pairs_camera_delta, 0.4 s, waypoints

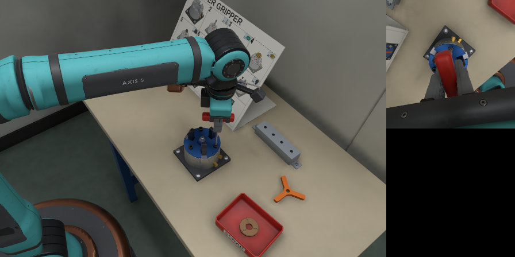R 63 -12 849, 0 61 79, -5 79 -61, 17. Camera 840, 0 -62 -79

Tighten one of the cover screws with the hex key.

position x=+0 y=+4 z=+5 rotation rx=+0.0 ry=+7.7 rz=+9.8 grip=-17
